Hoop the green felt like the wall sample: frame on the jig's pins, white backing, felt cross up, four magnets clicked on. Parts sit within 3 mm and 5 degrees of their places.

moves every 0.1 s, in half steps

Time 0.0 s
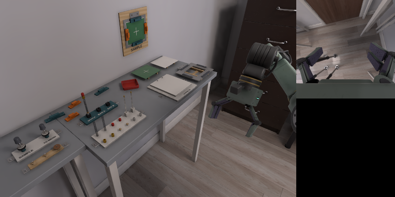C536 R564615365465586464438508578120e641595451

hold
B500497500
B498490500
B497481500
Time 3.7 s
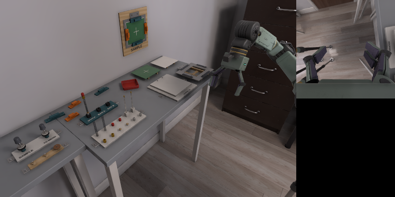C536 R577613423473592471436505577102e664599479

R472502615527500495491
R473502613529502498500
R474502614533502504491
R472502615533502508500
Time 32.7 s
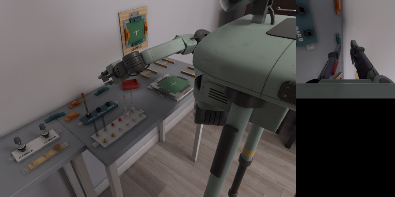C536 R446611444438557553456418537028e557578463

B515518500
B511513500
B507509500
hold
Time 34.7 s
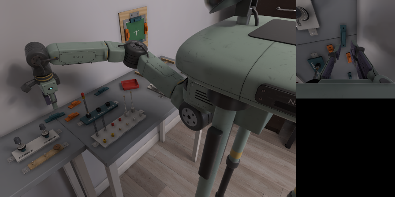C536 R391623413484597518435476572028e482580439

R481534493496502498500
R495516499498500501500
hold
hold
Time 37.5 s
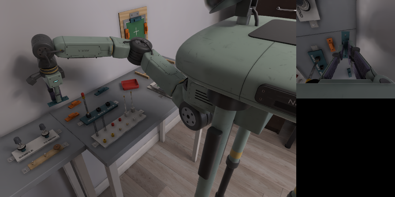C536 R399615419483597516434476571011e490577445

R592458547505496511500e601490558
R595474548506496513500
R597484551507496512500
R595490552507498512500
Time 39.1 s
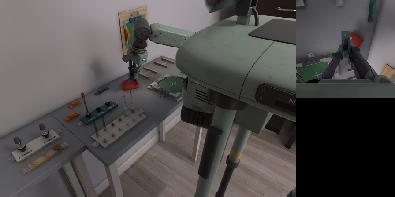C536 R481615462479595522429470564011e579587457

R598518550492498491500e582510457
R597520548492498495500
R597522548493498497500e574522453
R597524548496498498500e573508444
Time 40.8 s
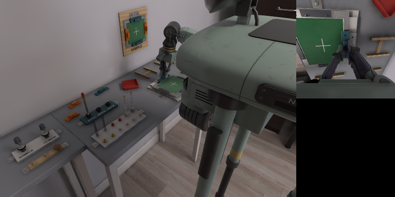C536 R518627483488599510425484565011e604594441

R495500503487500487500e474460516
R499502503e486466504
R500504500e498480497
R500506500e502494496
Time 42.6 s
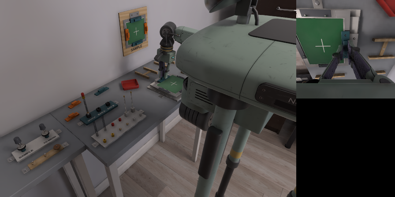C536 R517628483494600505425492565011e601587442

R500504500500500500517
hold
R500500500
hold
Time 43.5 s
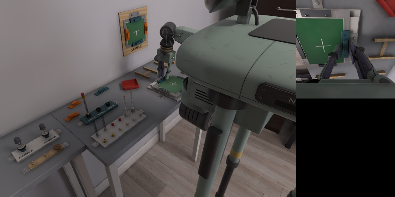C536 R517628483494600505425492565028e601587442

R482480490
R462470476498498501500
R438466463495498503500
R419464451494500506500
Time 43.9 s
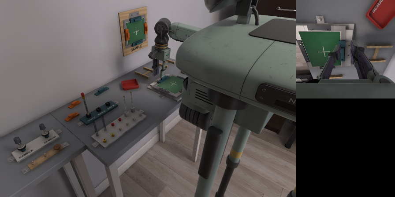C536 R508622477492600503424492565028e597584445

R408466446497500511500
R406466445501500513500
R406470445505500516500
R406470445508500516500
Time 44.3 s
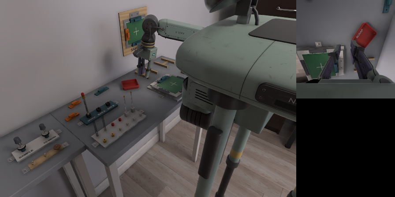C536 R491616466484599504425485565028e587579450

R406470445509502518500
R406468445511502522500
R406470445509502523500
R407470447507502524500e447492521
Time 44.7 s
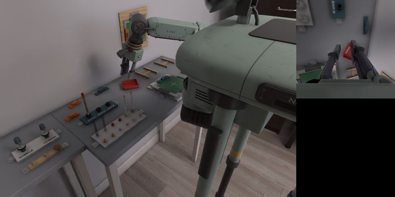C536 R468608453469594512430469564028e576573454

R406470445503502524500e438508528
R406470445498502524500e436506525
R407470447493500523500e436496518
R405468443486498520500e430496517
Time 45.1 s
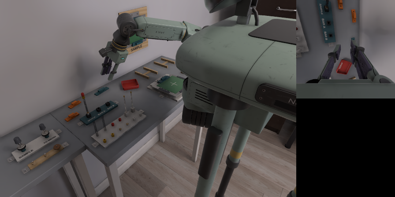C536 R448602441454588510436460566028e562573458

R407470444477494512500
R410472445471490502500
R409472443468488494500
R408476441467486492500
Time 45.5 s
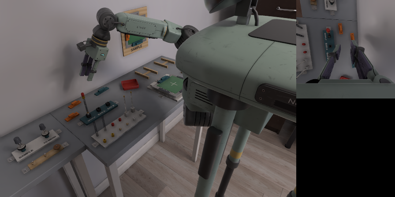C536 R432596430454588491433472568028e542572460

R407496439468484489500
R413522445470484490500
R428554455473486493500
R447578467476490496500
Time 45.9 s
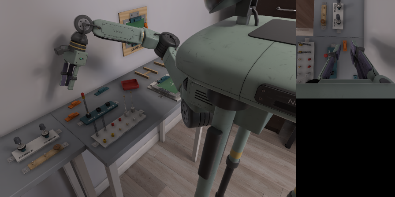C536 R412603417465586464423495564028e519578459

R466598479481492500500
R478600487486494504500
R491588494490498503500
R499566498495500503500
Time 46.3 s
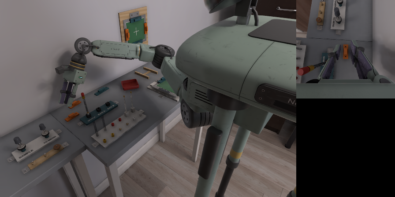C536 R408622414466582455421500561028e515593462

R500542500
R500518500
R500504500
hold
hold
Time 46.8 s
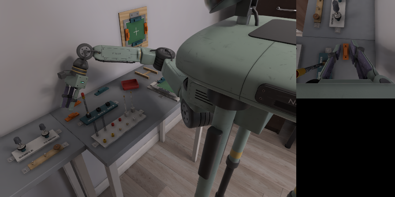C536 R408626414465582455421500561028e516596463

R500520500500500500496
R500538500500500500492
R500544500
R500534500
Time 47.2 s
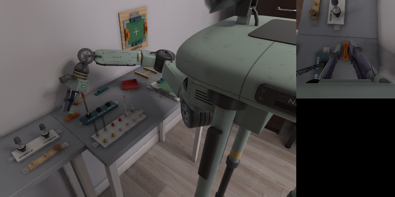C536 R408631414465582455421500561021e516599463

R500520500
hold
hold
R500500500500500500480
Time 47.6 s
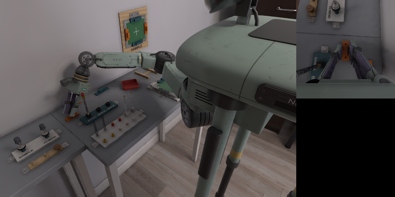C536 R408634414465582455421500561020e516601463

hold
hold
hold
hold
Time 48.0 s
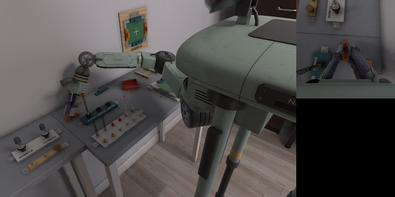C536 R408634414465582455421500561011e516601463

hold
hold
hold
hold
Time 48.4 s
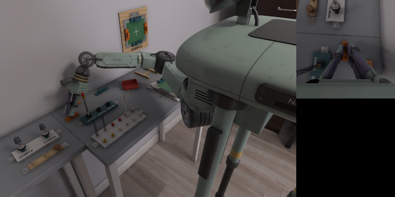C536 R408634414465582455421500561011e516601463

hold
R500480500500502500500
R501456502500504500500
R501430502500510500500
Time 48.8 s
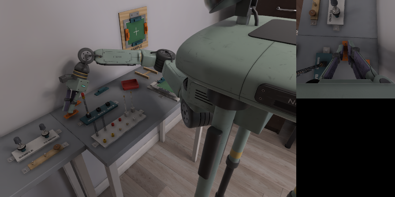C536 R408628414464582455422500563011e516598463

R504416502500516500500
R508412505500522500500
R510410505500524500500
R517410508500524500500
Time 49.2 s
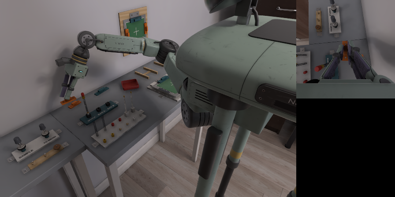C536 R410610415457582462433500574011e519587462

R527414514500524500500
R553434529500528500500
R576462540500528500500
R593490549498530501500
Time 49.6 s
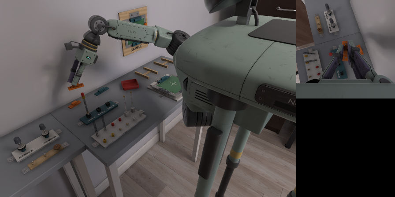C536 R422598422450582472450499586011e532578462

R599510552497530499500
R602520553499530498500
R598520550499528498500
R599522552499528498500
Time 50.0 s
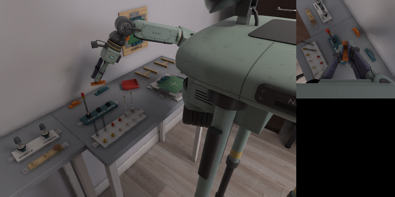C536 R443601433445581483470500595011e559579461

R599522552499528498500
R602522553502530499500
R599520552502530499500
R599520552499530498500
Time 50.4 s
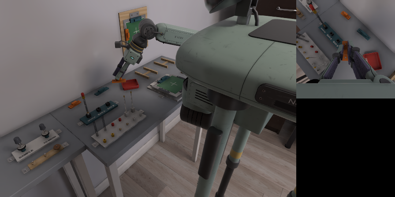C536 R462605443442581494489499599011e583584454

R599520552499528498500
R600520554499530498500
R599520552499530498500
R601520551501530497500
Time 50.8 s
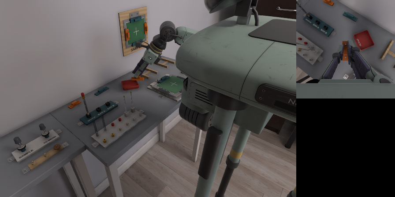C536 R486610456443582508513500599011e603591442

R599520552502530499500
R599520552500530500500
R599520552500530500500
R601520551499530498500
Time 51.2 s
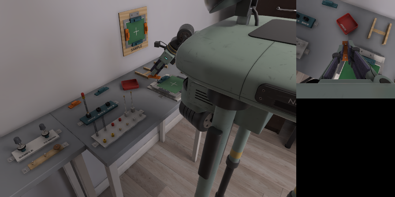C536 R507614467445581520535500594011e617598426

R602520553501530497500
R602520553499530498500
R602520553500530500500
R601520551500530500500
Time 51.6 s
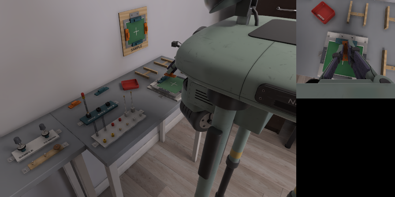C536 R526618477450582530552501585011e625604412

R595522548501528497500e504582484
R579528541501522497500e491614505
R556534531500514500500e489590502
R528524516e495538496
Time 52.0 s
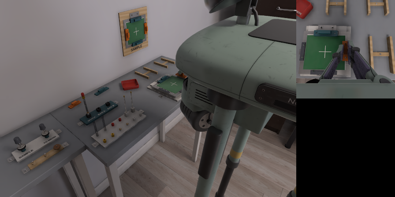C536 R543625487456582537565501576011e625621409

R509510504501502497500e499510498
R500504500
hold
hold
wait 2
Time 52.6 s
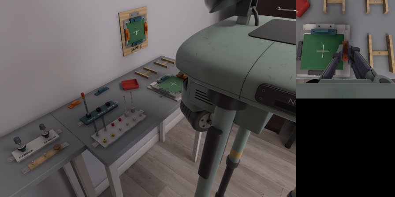C536 R543625487457582538565499576011e625622409

hold
R497500499
hold
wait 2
R500502500e498512501
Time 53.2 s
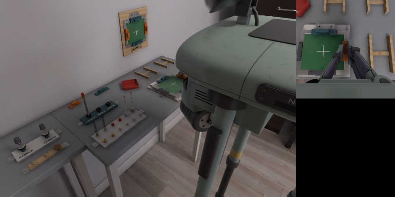C536 R543625487457582538565499576011e625622409

R500506500498502501500e494522506
R500510500
R500510500500500500500
R500508500
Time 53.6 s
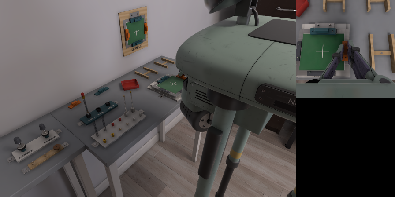C536 R543627486457582538566500575011e624626410

R500508500
R498512501
R498518504
hold
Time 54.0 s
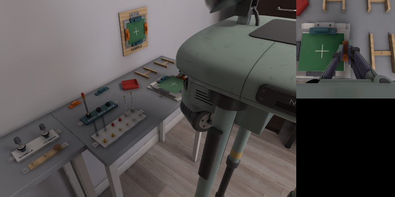C536 R543628486457582538566499576011e624626410

hold
R497508502
R498498501
R498496501
hold
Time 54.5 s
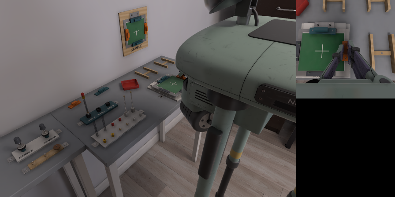C536 R543628487457582538565500576011e624626410

R500496500
hold
R500498500
R500500500
R500502500499502503517
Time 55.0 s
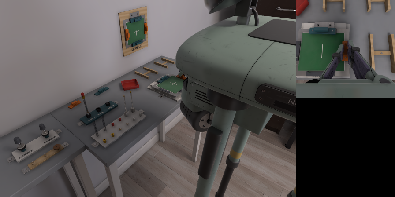C536 R543627487457582538565499576011e624626410

hold
hold
hold
hold
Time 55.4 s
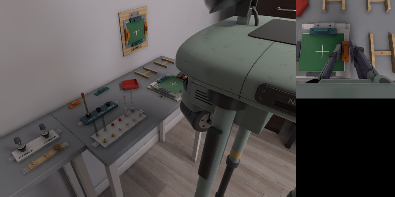C536 R543628487457582538566500575028e624626410

hold
hold
R500496500
R497490499
R485476495499502498500
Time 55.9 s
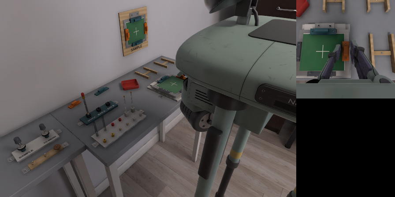C536 R543627486457582538566500575028e624626410

R468464489499506498500
R438464479493514497500
R412470471490524495500
R400480467487530494500
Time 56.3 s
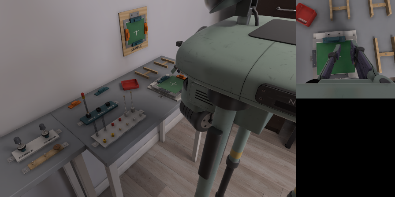C536 R531620482463584538573502568028e621613419

R395486466486532497500
R396490467486530499500
R394494464486532499500
R397496465486532499500
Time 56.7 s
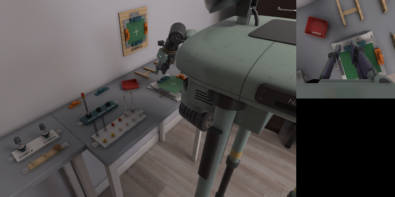C536 R512617476472589537585505552028e609594437

R394498464486532499500
R394500464484532500500
R395502466485532502500
R397502465486530504500e388458551
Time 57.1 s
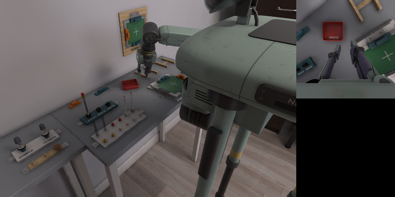C536 R489617468482593533595508529028e586578451

R397502465486530504500
R394504464486532504500
R395504466487532506500e383492534
R394504464488532507500e380516533
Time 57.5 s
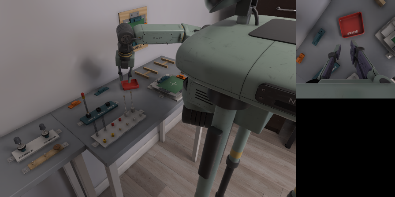C536 R464618459488596526599512502028e560572459

R395506466486530508500e387514522
R395506466486530508500
R395506466489530509500
R394508464489532509500
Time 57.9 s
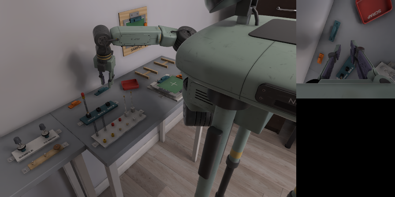C536 R442619451488597519596516479028e536573461

R395510466489532509500
R392510465488532512500
R395512466489530513500
R404516469491528512500
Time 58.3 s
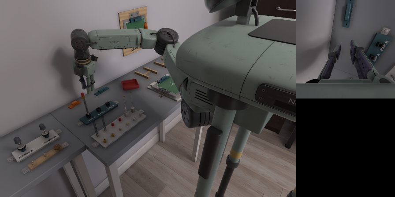C536 R419621443486598514588519456028e515573457

R413518473495524510500
R434522479498516508500
R455524488499508505500e464522491
R477518497
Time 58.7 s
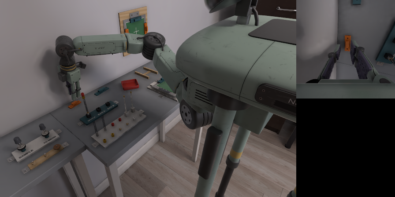C536 R406625438483598513580521444028e502577452

R493510500
hold
hold
hold
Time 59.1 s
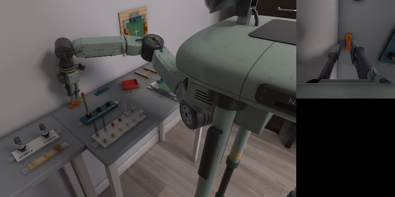C536 R404627437482598513580522444028e502578452

R502520499498502501497
R501540497
R502546499500500500497
R500534500
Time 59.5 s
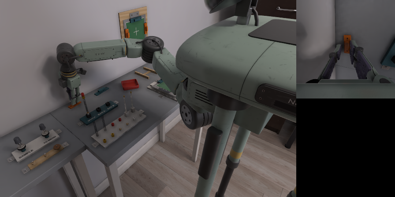C536 R404634437482598512579522443024e502580454

R500520500
hold
hold
R502500499500500500476
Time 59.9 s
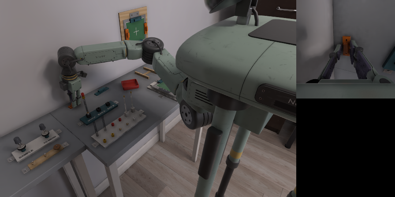C536 R404636437482598513580522443024e502582454

hold
hold
hold
hold
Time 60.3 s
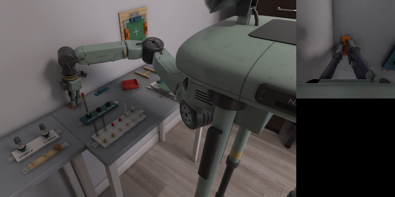C536 R404636437482598513580522443012e502582454

hold
hold
hold
hold
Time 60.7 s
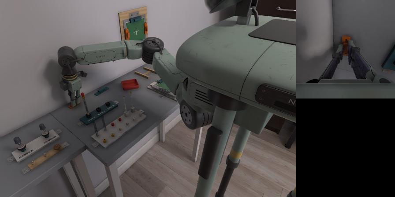C536 R404636437482598513580522443012e502581454

hold
R501484502
R507464503500496500500
R521444504500488500500
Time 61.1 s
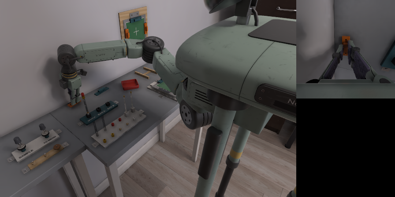C536 R405633437482598512580522444011e503580454

R539436507500478500500
R560440510500470500500
R578448513500466500500
R591464515500464500500
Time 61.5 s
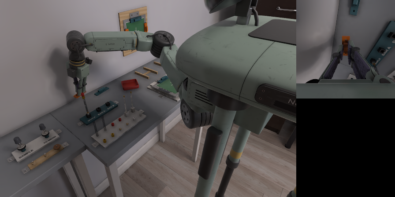C536 R416620439479597509589523461011e515575457

R598476515499462498500
R599488517499464498500
R599494517499464498500e594528520
R601500516499464498500e594536516
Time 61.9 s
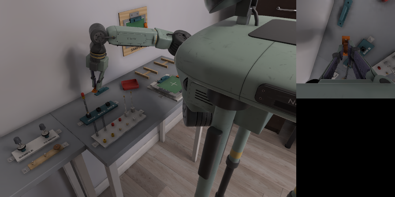C536 R437617443477597503596523486011e536578463

R599504517499462498500
R602506518499462498500
R601504516499462498500
R602506518499462498500
